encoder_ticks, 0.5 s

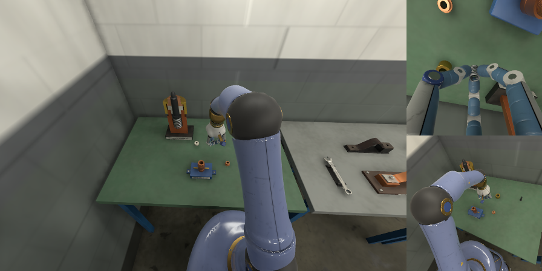R joints -25 29 -14 101 11 44 -74, 545 123 118, 13 4 -99, 18 98 6, 11, tips 0 -13 146, 12 7 146, -12 6 146. Torso joints 551. Base. Camera 20 155 725, 68 3 -73, 4 -100 0
1763,2374,1886,3194,2170,2546,1207,11,0,-13,146,12,7,146,-12,6,146,551,0,0,2048

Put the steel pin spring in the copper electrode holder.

1630,2247,1884,3337,2116,2545,1281,0,0,-3,141,0,0,139,1,-1,139,550,0,0,2048
